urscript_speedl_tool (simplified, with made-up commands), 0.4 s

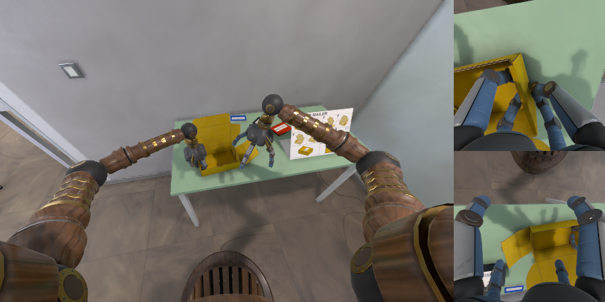R 131 605 511, -17 98 -5, -82 -11 56, 195, tips 0 -111 179, 109 0 179, 0 110 179, -110 0 179. L -180 780 567, 3 100 0, -66 2 -75, 10, tips 0 8 180, 35 -1 178, 1 -21 179, -19 0 178. Base. Camera 817, 0 75 66, 100 0 0

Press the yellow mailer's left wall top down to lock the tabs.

right: speedl(in_tool([-0.035, -0.028, 0.013, -0.20, 0.11, 0.15]), a=5)
right: rq_move(36)
right: set_thumb([0.000, 0.032, 0.001])
right: set_index([-0.044, 0.000, 0.001])
right: set_middle([0.000, -0.041, 0.001])
right: set_ring([0.042, 0.000, 0.001])
left: speedl(in_tool([-0.010, 0.005, 0.000, -0.01, 0.01, 0.25]), a=5)
left: rq_move(255)
left: set_thumb([0.000, 0.000, 0.000])
left: set_index([0.000, 0.000, 0.000])
left: set_middle([0.000, 0.000, 0.000])
left: set_ring([0.000, 0.000, 0.000])
set_base([0.000, 0.000, 0.000])
